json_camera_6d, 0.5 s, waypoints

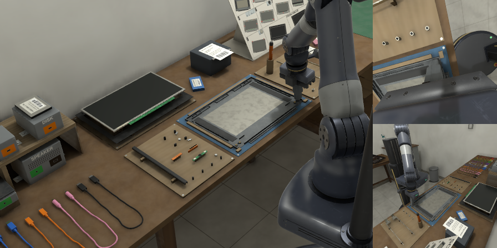R 384 -97 1717, 18 71 68, 69 40 -60, 0. Camera 1816, -7 -79 -60
{"arm": {"position": [0.384, -0.097, 1.717], "rotation": [0.696, -0.582, 0.421, 0.695, 0.399, -0.599], "gripper": 0.000}}

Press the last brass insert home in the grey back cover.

{"arm": {"position": [0.387, -0.102, 1.719], "rotation": [0.621, -0.752, 0.222, 0.697, 0.399, -0.596], "gripper": 0.001}}
